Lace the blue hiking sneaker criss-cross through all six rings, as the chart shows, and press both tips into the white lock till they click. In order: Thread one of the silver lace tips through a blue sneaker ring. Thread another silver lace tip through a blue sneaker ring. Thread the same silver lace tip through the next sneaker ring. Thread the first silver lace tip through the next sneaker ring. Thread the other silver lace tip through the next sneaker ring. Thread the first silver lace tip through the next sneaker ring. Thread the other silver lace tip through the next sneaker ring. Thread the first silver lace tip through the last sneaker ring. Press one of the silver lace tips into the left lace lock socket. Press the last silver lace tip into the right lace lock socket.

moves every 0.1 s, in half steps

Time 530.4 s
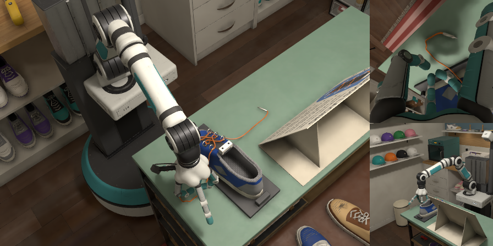C555 R491767379508599492580499559018t500483632i613463629m510514632r490513633l387464629e437688472

hold
hold
hold
hold
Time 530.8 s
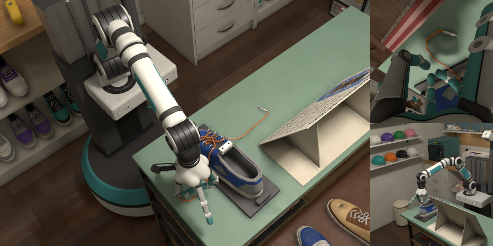C555 R491767379508599492580499559018t500483632i613463629m510514632r490513633l387464629e437688472

hold
hold
hold
hold
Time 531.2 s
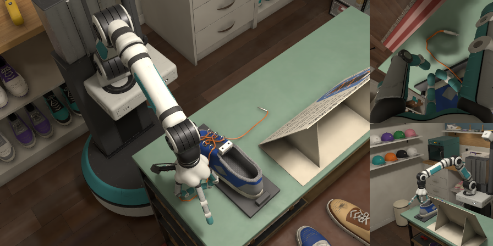C555 R491767379508599492580499559018t500483632i613463629m510514632r490513633l387464629e437688472

hold
hold
hold
hold
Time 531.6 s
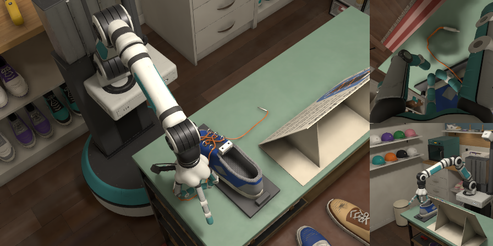C555 R491767379508599492580499559018t500483632i613463629m510514632r490513633l387464629e437688472

hold
hold
hold
hold
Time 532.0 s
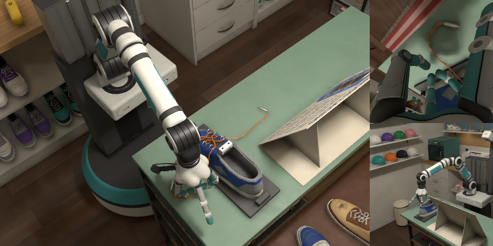C555 R491767379508599492580499559018t500483632i613463629m510514632r490513633l387464629e437688472

hold
hold
hold
hold
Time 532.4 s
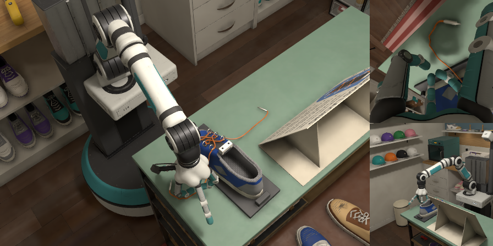C555 R491767379508599492580499559018t500483632i613463629m510514632r490513633l387464629e437688472

hold
hold
hold
hold
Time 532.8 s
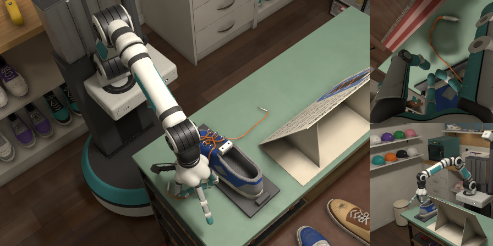C555 R491767379508599492580499559018t500483632i613463629m510514632r490513633l387464629e437688472

hold
hold
hold
hold
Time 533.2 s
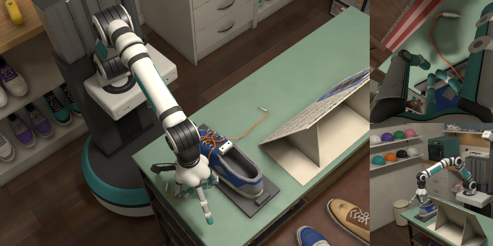C555 R491767379508599492580499559018t500483632i613463629m510514632r490513633l387464629e437688472

hold
hold
hold
hold
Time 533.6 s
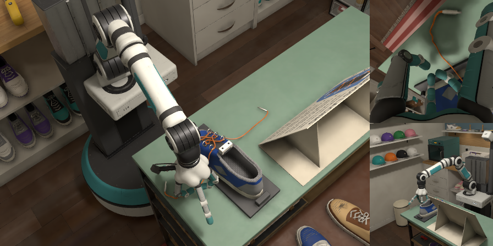C555 R491767379508599492580499559018t500483632i613463629m510514632r490513633l387464629e437688472

hold
hold
hold
hold
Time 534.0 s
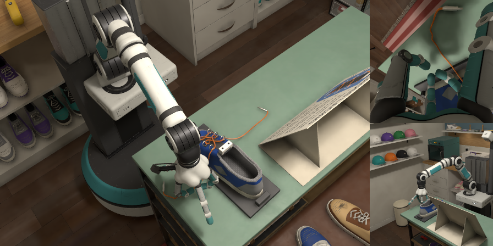C555 R491767379508599492580499559018t500483632i613463629m510514632r490513633l387464629e437688472

hold
hold
hold
hold
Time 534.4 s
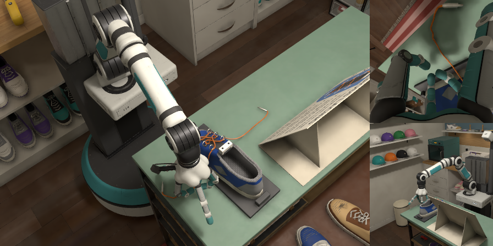C555 R491767379508599492580499559018t500483632i613463629m510514632r490513633l387464629e437688472

hold
hold
hold
hold
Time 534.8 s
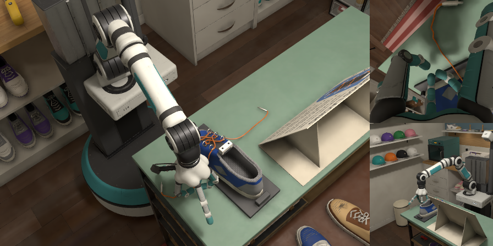C555 R491767379508599492580499559018t500483632i613463629m510514632r490513633l387464629e437688472

hold
hold
hold
hold
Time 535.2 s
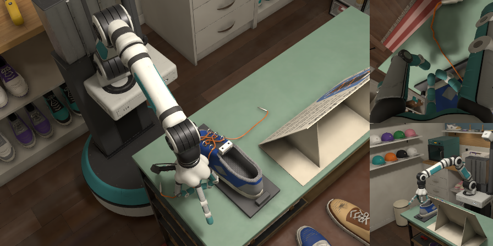C555 R491767379508599492580499559018t500483632i613463629m510514632r490513633l387464629e437688472

hold
hold
hold
hold
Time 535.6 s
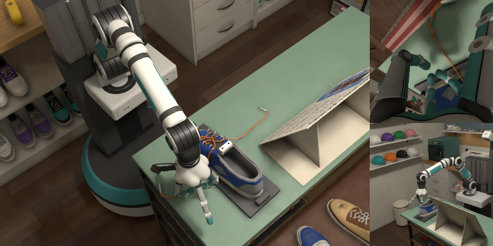C555 R491767379508599492580499559018t500483632i613463629m510514632r490513633l387464629e437688472

hold
hold
hold
hold
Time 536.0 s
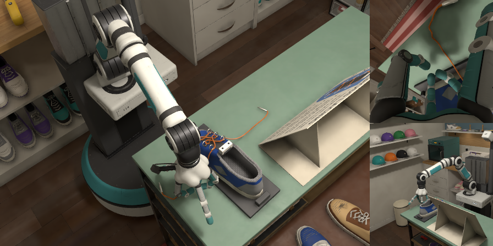C555 R491767379508599492580499559018t500483632i613463629m510514632r490513633l387464629e437688472

hold
hold
hold
hold
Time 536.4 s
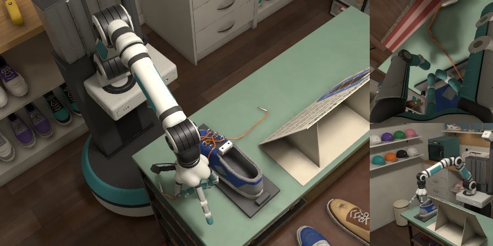C555 R491767379508599492580499559018t500483632i613463629m510514632r490513633l387464629e437688472

hold
hold
hold
hold
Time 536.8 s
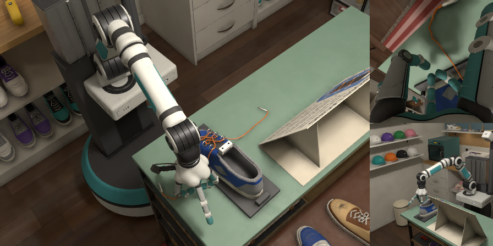C555 R491767379508599492580499559018t500483632i613463629m510514632r490513633l387464629e437688472

hold
hold
hold
hold
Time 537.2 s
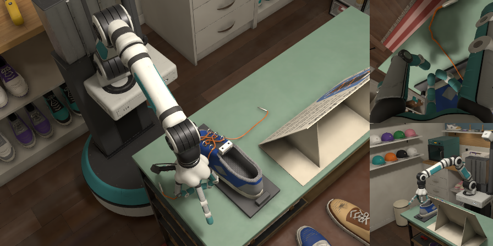C555 R491767379508599492580499559018t500483632i613463629m510514632r490513633l387464629e437688472

hold
hold
hold
hold
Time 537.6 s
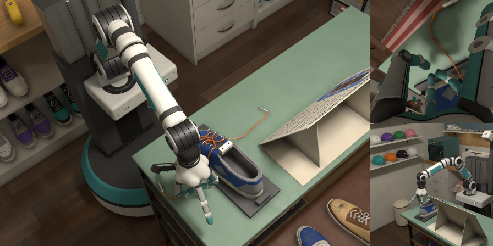C555 R491767379508599492580499559018t500483632i613463629m510514632r490513633l387464629e437688472

hold
hold
hold
hold
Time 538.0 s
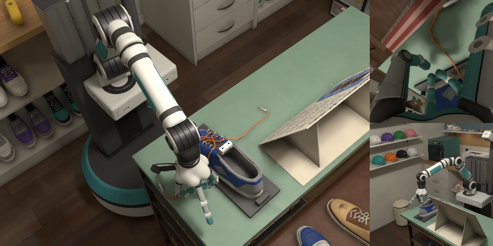C555 R491767379508599492580499559018t500483632i613463629m510514632r490513633l387464629e437688472

hold
hold
hold
hold
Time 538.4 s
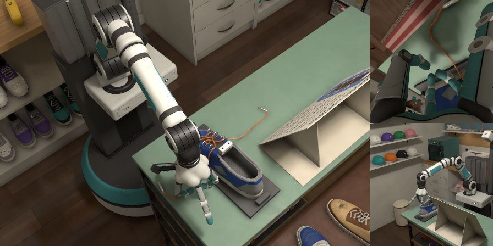C555 R491767379508599492580499559018t500483632i613463629m510514632r490513633l387464629e437688472

hold
hold
hold
hold
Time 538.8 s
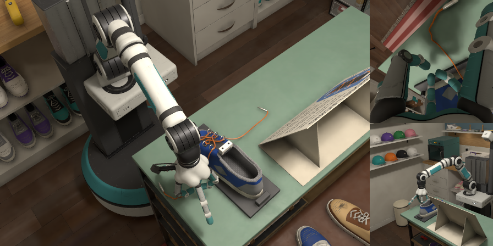C555 R491767379508599492580499559018t500483632i613463629m510514632r490513633l387464629e437688472

hold
hold
hold
hold
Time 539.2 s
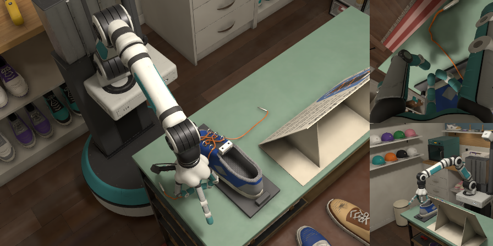C555 R491767379508599492580499559018t500483632i613463629m510514632r490513633l387464629e437688472

hold
hold
hold
hold
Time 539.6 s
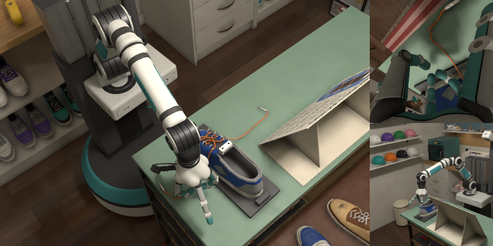C555 R491767379508599492580499559018t500483632i613463629m510514632r490513633l387464629e437688472

hold
hold
hold
hold
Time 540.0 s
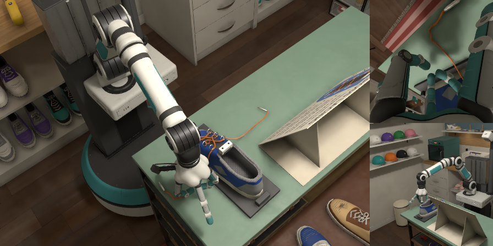C555 R491767379508599492580499559018t500483632i613463629m510514632r490513633l387464629e437688472

hold
hold
hold
hold
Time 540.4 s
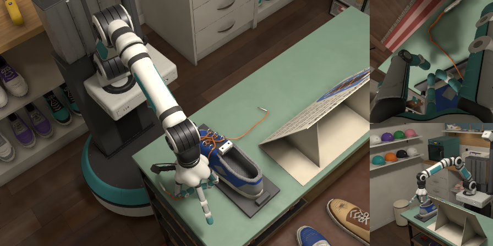C555 R491767379508599492580499559018t500483632i613463629m510514632r490513633l387464629e437688472

hold
hold
hold
hold
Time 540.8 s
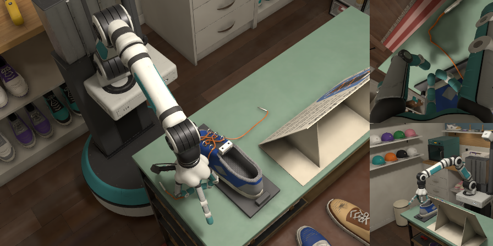C555 R491767379508599492580499559018t500483632i613463629m510514632r490513633l387464629e437688472

hold
hold
hold
hold
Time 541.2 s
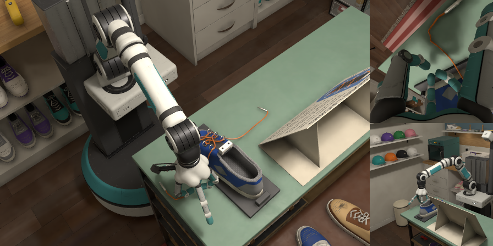C555 R491767379508599492580499559018t500483632i613463629m510514632r490513633l387464629e437688472

hold
hold
hold
hold
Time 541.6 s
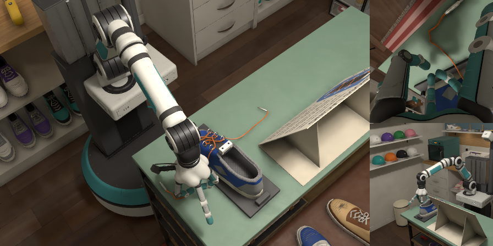C555 R491767379508599492580499559018t500483632i613463629m510514632r490513633l387464629e437688472

hold
hold
hold
hold
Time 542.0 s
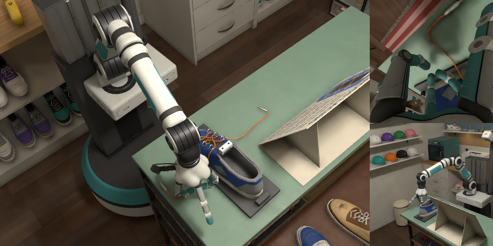C555 R491767379508599492580499559018t500483632i613463629m510514632r490513633l387464629e437688472

R490496501500518498500
R478496497502540496500
R464494496504564494500
R458492494506582494500
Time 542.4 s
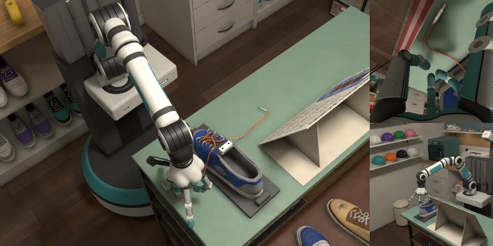C555 R485766379508599491597495526018t500483632i613463629m510514632r490513633l387464629e435687473

R464492496506572494500
R474496497504548496500
R486498499502524500500
R494498500500508500500
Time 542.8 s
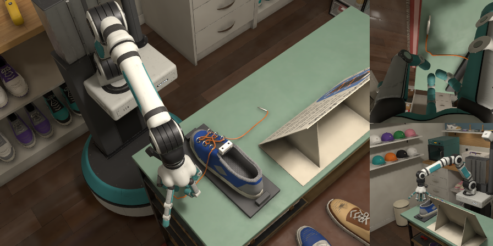C555 R481765378507599491600492494018t500483632i613463629m510514632r490513633l387464629e433686474

hold
hold
hold
hold
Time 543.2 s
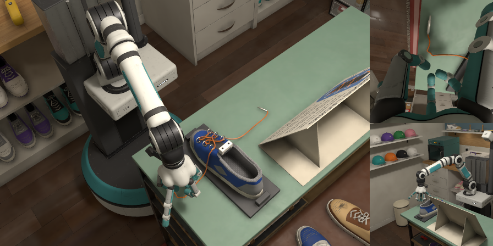C555 R481765378507599491599492494018t500483632i613463629m510514632r490513633l387464629e432686474

hold
hold
hold
hold
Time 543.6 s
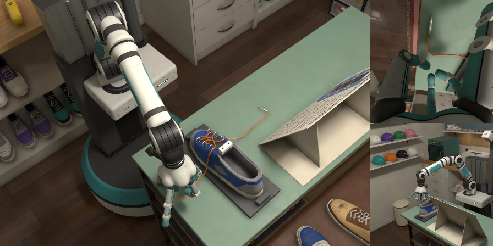C555 R481765378507599491600492494018t500483632i613463629m510514632r490513633l387464629e432686474

hold
hold
hold
hold
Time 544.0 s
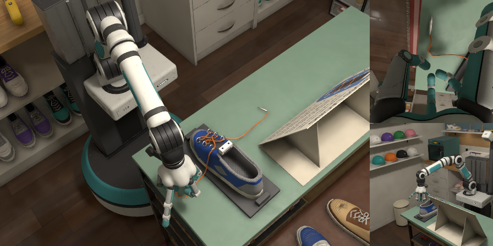C555 R481765378507599491600492494018t500483632i613463629m510514632r490513633l387464629e432686474

hold
hold
hold
hold
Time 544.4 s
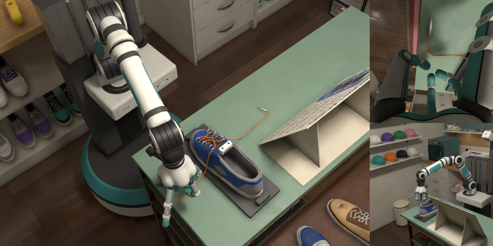C555 R481765378507599491600492494018t500483632i613463629m510514632r490513633l387464629e432686474

hold
hold
hold
hold
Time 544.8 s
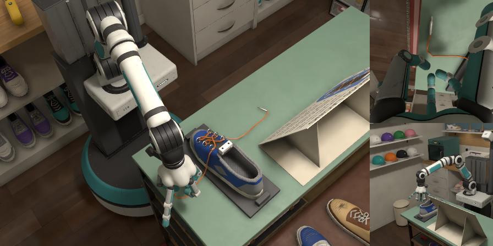C555 R481765378507599491600492494018t500483632i613463629m510514632r490513633l387464629e432686474

hold
hold
hold
hold
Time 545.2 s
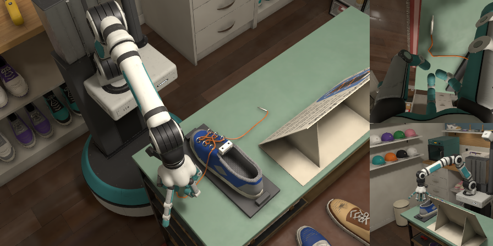C555 R481765378507599491600492494018t500483632i613463629m510514632r490513633l387464629e432686474

hold
hold
hold
R498498502500498500500
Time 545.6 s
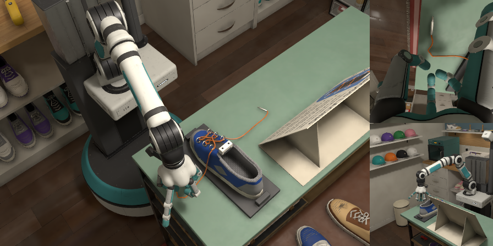C555 R481765378507599491600492494018t500483632i613463629m510514632r490513633l387464629e432686474

R494500506500488502500
R491504513500474502500
R483506525498454504500
R478508533498436506500
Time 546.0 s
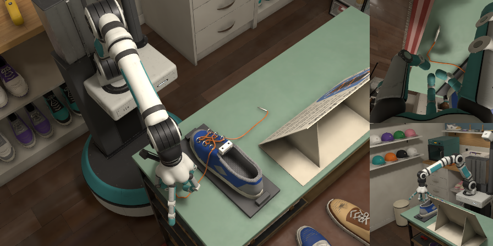C555 R478767382507599492598495521018t500483632i613463629m510514632r490513633l387464629e431685476

R476510537498428508500
R476510535498430506500
R481508527498446504500
R487504519500466504500
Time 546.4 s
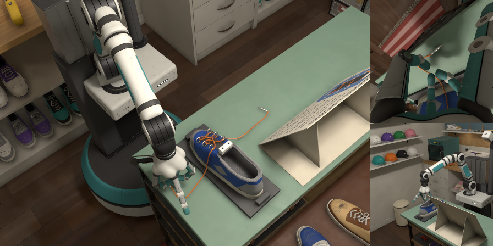C555 R474769388506600494578499563018t500483632i613463629m510514632r490513633l387464629e428682481

R494502508500482502500
R498500504
R498498502
hold
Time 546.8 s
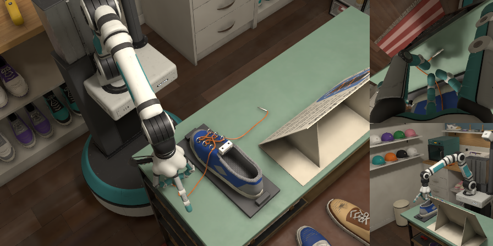C555 R474769389506600494575500566018t500483632i613463629m510514632r490513633l387464629e428682482

hold
hold
hold
hold
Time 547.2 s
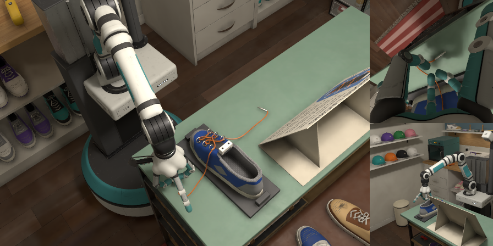C555 R474769389505600494575500566018t500483632i613463629m510514632r490513633l387464629e428682482

hold
hold
hold
hold
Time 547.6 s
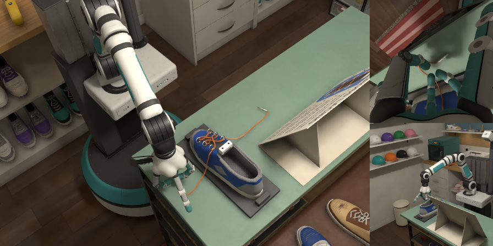C555 R474769389505600494575500566018t500483632i613463629m510514632r490513633l387464629e428682482

hold
hold
hold
hold
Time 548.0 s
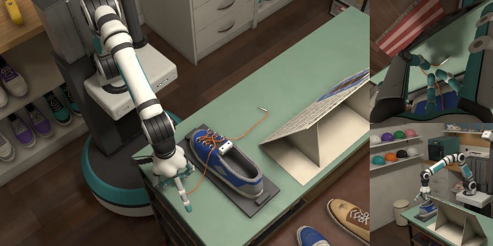C555 R474769389505600494575500566018t500483632i613463629m510514632r490513633l387464629e428682482

hold
hold
hold
hold
